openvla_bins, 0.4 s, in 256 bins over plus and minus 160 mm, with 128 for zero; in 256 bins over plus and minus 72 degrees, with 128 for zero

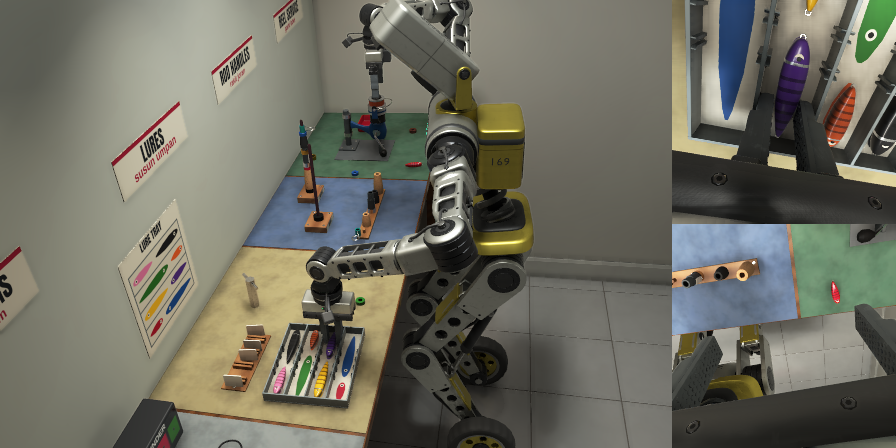R 124 -412 1928, 10 84 54, 15 -55 82, 110. L -7 260 1479, 9 84 54, -98 -3 21, 18. Base. Camera 1033, -10 -84 -54

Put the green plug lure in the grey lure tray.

128 128 128 128 128 128 255 127 120 123 128 128 128 71 128 128 128
